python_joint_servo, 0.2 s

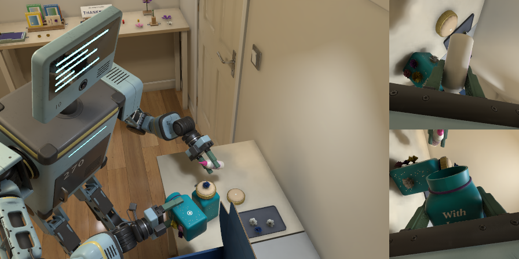R joints 105 31 -120 114 -66 -36 -129, 462 56 162, 42 91 -1, 1 1 100, 80. L joints 7 28 15 135 44 -57 106, 453 315 123, 84 -30 -46, 53 24 81, 35. Torso joints 439. Base. Camera 865 -534 1139, -38 65 -65, 86 51 1
right.servo_j([1.827, 0.537, -2.095, 1.982, -1.159, -0.633, -2.257])
right.gripper.move(0.080)
left.servo_j([0.121, 0.493, 0.259, 2.355, 0.776, -0.998, 1.844])
left.gripper.move(0.035)
torso.move(0.439)
base.move(0.000, 0.000, 0.000)

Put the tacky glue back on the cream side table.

right.servo_j([1.827, 0.537, -2.095, 1.983, -1.160, -0.635, -2.261])
right.gripper.move(0.070)
left.servo_j([0.104, 0.436, 0.295, 2.373, 0.793, -1.031, 1.939])
left.gripper.move(0.033)
